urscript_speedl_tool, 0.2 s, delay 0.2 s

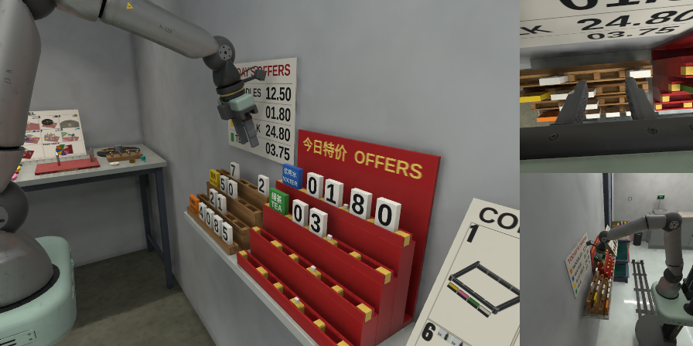R -30 148 804, 29 94 18, 53 0 -85, 44. Base. Camera 408, 0 28 96, 100 0 0

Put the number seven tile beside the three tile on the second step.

speedl(in_tool([-0.025, -0.182, 0.108, 0.00, 0.00, 0.00]), a=5)
rq_move(153)
set_base([0.000, 0.000, 0.00])
